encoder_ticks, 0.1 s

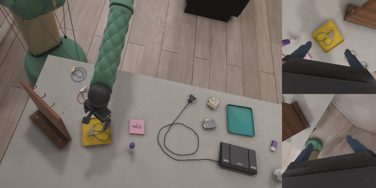R joints -7 116 16 100 117 -92 17, 635 -620 400, 0 0 -100, 0 -100 0, 110. L joints 112 -1 -126 65 -49 62 148, 909 -193 154, 2 -14 -99, -99 -13 -1, 110. Torso joints 586. Camera 1225 -374 1151, -26 38 -89, 65 75 13
1966,3370,2232,3191,3376,998,2236,110,3322,2034,615,2789,1496,2759,3734,110,586

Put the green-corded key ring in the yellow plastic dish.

1965,3370,2233,3191,3376,998,2236,110,3324,2035,616,2789,1498,2764,3733,110,586
